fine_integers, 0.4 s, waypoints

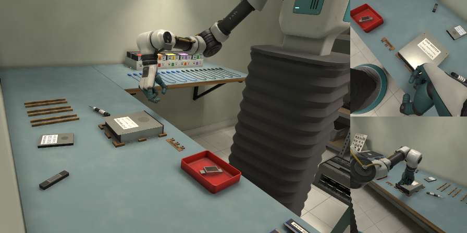R 344 -361 893, -52 22 -82, 85 24 -48, 17, tips 17 23 107, 18 66 108, 6 44 74, -10 40 66, -22 39 59. Base. Camera 982 329 1226, -67 -63 -40, -71 69 9
34353,-36112,89303,-16364,-19625,2360,1675,1682,2311,10669,1755,6623,10809,609,4350,7427,-968,4001,6574,-2161,3907,5919,0,0,0

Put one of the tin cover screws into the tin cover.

37424,-29404,89288,-12054,-25774,1193,363,1708,3306,10671,1797,5988,10815,606,4299,7429,-971,3992,6573,-2143,3902,5858,-6,-17,0
